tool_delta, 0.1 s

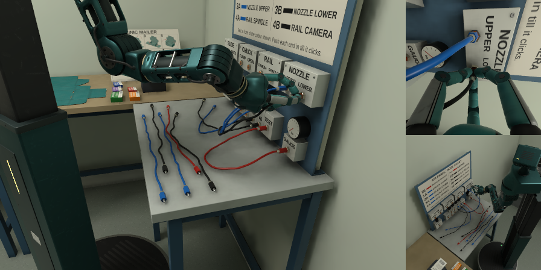R 233 221 655, 96 15 23, 24 -86 -45, 6, tips 0 -11 151, 9 5 151, -10 6 151. Base. Camera 444, 1 46 89, 100 -2 0

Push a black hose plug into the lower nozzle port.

R502502518500500500530t500531478i464480466m536480466
